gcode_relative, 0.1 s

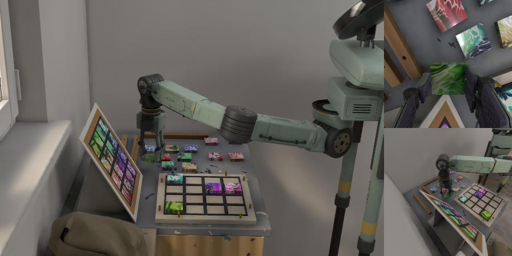R 807 -92 68, 1 0 -100, -92 39 -1, 49. Base. Camera 707 1609 847, -2 -93 -37, -100 1 3

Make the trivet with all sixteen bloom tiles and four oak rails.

G91 G1 X-4.8 Y6.6 Z0.3 A-0.3 B0.4 C7.1 S39.8
